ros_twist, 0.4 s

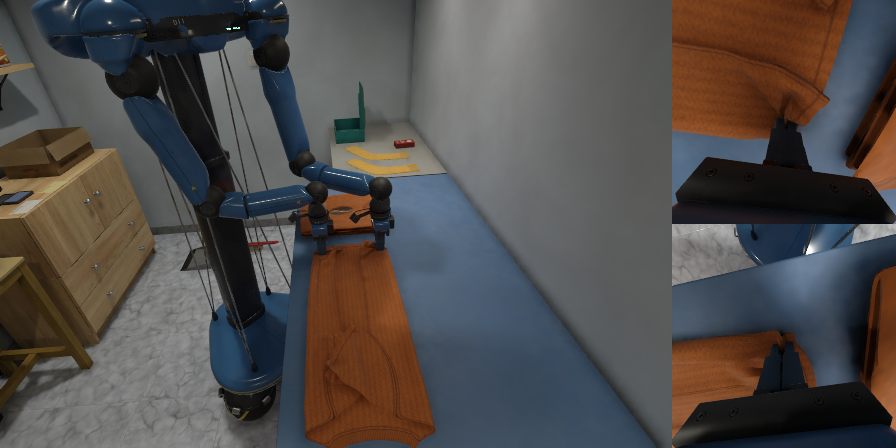R 329 112 798, 0 0 -100, -69 73 0, 6. L 474 251 797, 0 0 -100, -69 73 0, 2. Base. Camera 1038 -566 1528, -58 62 -54, 75 66 -6

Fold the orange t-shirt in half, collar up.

right_twist: {linear: {x: 0.001, y: -0.003, z: 0.003}, angular: {x: 0.00, y: 0.00, z: 0.00}}
right_gripper: {position: 0.007}
left_twist: {linear: {x: 0.003, y: -0.003, z: 0.007}, angular: {x: -0.01, y: -0.01, z: 0.00}}
left_gripper: {position: 0.000}
cmd_vel: {linear: {x: 0.000, y: 0.000}, angular: {z: 0.000}}
